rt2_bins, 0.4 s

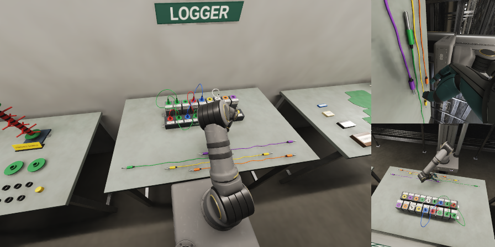R 337 -42 915, 0 71 -71, -100 0 0, 14, tips 13 21 105, 13 58 106, 6 37 62. Base. Camera 16 146 1545, 63 -10 -77, -16 -99 0

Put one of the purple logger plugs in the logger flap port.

0 128 128 127 128 128 128 213 128 128 128 128 128 128 128 128 128 128 128 128
